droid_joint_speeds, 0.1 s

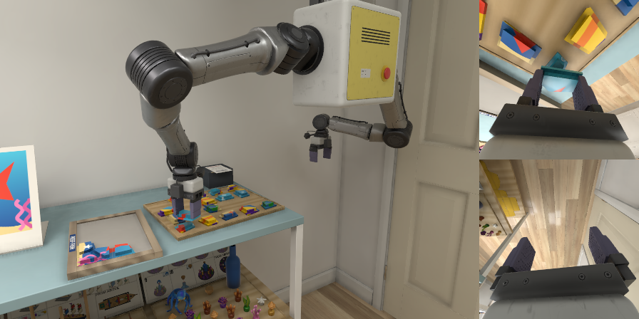R joints -8 38 -7 118 37 -100 22, 338 -356 940, 0 0 -100, 0 -100 0, 94. L joints -38 81 -13 122 50 -53 -26, 222 451 925, 0 0 -100, -94 -35 0, 53. Torso joints 521. Base. Camera -565 893 1287, 75 -62 -23, -64 -77 -2

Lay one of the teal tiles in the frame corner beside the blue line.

[-0.03, -0.03, -0.04, -0.08, -0.05, 0.10, -0.03, 0.00, -0.53, 0.96, -0.37, -0.58, 0.38, 1.46, -0.83, 0.48, 0.039, 0.000, 0.000, 0.00]
